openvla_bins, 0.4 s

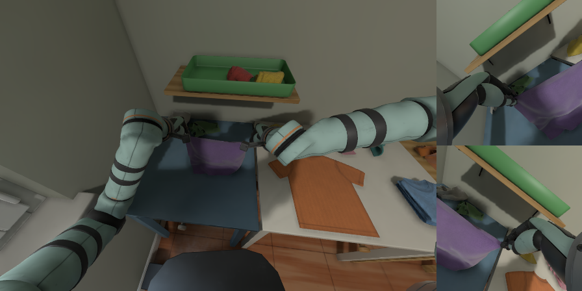R 114 -8 489, -18 47 87, 17 -85 49, 0, tips 12 48 99, 17 37 103, 3 44 105. L -111 -32 507, 21 50 84, 0 86 -51, 0, tips 12 -38 105, 20 -42 106, 4 -39 105. Base. Head -3 41. Camera 1345, 1 -65 -76

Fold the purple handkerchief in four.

130 119 145 128 128 128 0 128 128 128 128 128 128 128 128 128 130 119 144 128 128 128 0 128 128 128 128 128 128 128 128 128 128 128 128 128 128
